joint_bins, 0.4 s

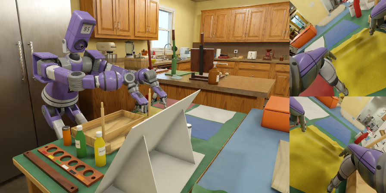R joints 113 1 -81 58 48 -74 60, 666 70 26, -7 0 -100, 100 -1 -7, 71, tips 15 -12 123, 16 104 124, 6 44 75, -10 40 66. L joints 96 41 -53 79 50 -74 29, 665 253 26, -8 0 -100, -100 0 8, 72, tips 15 12 123, 15 -105 124, 6 -44 75, -10 -40 66. Torso joints 318. Base. Camera 1345 -767 424, -60 76 -26, 79 62 1

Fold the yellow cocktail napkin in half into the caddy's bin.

126 129 127 128 126 130 129 188 128 128 128 128 128 128 128 128 128 128 128 128 125 130 129 128 128 133 125 190 128 128 128 128 128 128 128 128 128 128 128 128 128 128 128 128
